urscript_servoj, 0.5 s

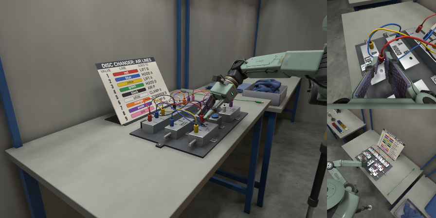R joints -73 111 81 137 116 96 -108, 681 129 89, 56 52 -65, 68 -74 0, 15. Torso joints 604. Base. Camera 675 902 362, 20 -93 -31, -98 -21 -2
servoj([-1.2673, 1.9343, 1.4190, 2.3879, 2.0297, 1.6833, -1.8838])
rq_move(224)
set_torso([0.604])
set_base([0.000, 0.000, 0.0000])

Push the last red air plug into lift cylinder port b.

servoj([-1.2489, 1.9468, 1.3865, 2.4444, 1.9896, 1.7313, -1.9433])
rq_move(255)
set_base([0.000, 0.000, -0.0003])
